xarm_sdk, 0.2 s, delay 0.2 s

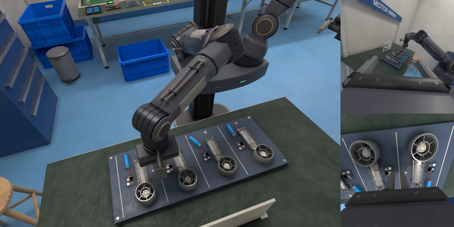R 532 -455 29, -5 0 -100, 1 -100 0, 14. L 379 232 246, 41 -91 -7, -88 -42 21, 110. Base. Camera 832 -475 575, -67 15 -72, 28 96 -6
right.set_servo_cartesian([531.8, -454.7, 29.1, 179.9, 2.9, 0.7])
right.set_gripper_position(105)
left.set_servo_cartesian([378.8, 232.4, 245.7, 108.5, -77.3, 6.4])
left.set_gripper_position(850)
base.move(0.0, 0.0, 0.0)

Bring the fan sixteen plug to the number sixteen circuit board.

right.set_servo_cartesian([537.7, -480.6, 23.9, 180.3, 5.0, 0.9])
left.set_servo_cartesian([379.1, 231.6, 245.6, 108.7, -77.4, 6.2])
base.move(-0.1, 0.0, 0.0)
